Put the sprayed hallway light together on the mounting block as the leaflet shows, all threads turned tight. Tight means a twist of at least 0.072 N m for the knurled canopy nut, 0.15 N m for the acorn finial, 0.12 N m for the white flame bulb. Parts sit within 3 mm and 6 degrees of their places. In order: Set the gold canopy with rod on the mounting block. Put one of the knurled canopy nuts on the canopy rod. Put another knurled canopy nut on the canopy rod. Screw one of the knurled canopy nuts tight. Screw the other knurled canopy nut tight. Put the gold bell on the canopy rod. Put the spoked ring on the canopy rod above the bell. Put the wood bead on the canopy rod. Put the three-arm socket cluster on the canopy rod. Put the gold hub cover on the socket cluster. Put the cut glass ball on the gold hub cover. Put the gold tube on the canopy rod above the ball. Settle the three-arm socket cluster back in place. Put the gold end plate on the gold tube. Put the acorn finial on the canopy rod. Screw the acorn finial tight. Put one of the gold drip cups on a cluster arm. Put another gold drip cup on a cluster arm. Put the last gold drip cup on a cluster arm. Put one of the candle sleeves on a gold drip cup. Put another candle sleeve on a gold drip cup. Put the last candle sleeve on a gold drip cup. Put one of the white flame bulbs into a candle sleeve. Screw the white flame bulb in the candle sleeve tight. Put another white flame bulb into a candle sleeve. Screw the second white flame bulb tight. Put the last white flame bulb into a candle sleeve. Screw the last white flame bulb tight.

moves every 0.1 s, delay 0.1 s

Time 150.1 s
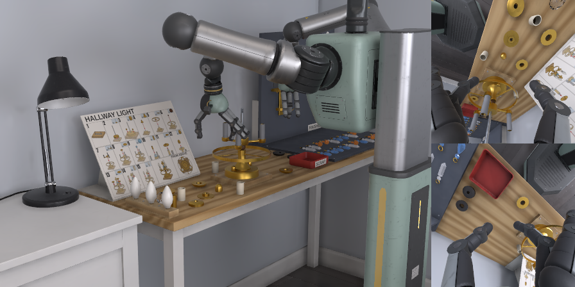C513 R570600831500600499502499400037t500472645i523603629m500527646r477602629e640502833 L501605744506599515405502532087t500557645i523398629m500452646r477401632e478516664

L491525482497497500500t500492500m500508494e498510495
L492526482497496500500t500491499m500505493
L491524482497496501500t500491496m500504494
L491525481497497501500t500491493m500503495
L491525482497497500500t500491490
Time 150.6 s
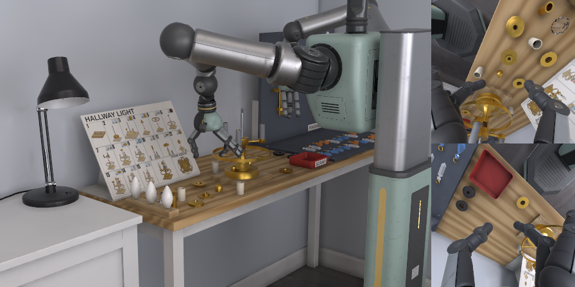C513 R570600831500600499502499400037t500472645i523603629m500527646r477602629e640502833 L496618736506599510403503526065t500546644i523398629m500463638r477401632e477521661

L491525482497497500500
L491524482497497500500t500497494
L492524482497497500500t500499501m500503499r500497497
L492522484498497500500t500499503i500503503m500507498r500498499
L492521484498497501500t500501500i500499500m500499500r500496497e500508499
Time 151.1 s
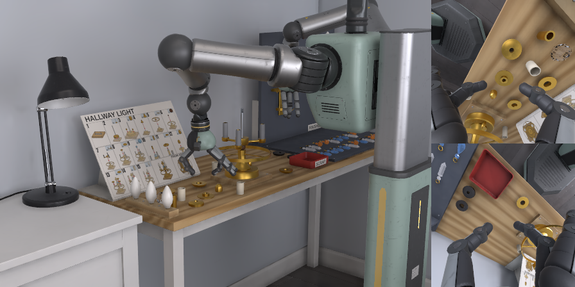C513 R570600831500600500502500400037t500472645i523603629m500527646r477602629e640502833 L491633725506600504402505520052t500537634i523398629m500467634r477401633e475530656

L493519486498498500500t500500498
L495516489498498500500i500499499m500496501
L495514489498498500500
L496511491498498500500r500498498
L497508493i500498498e499509497
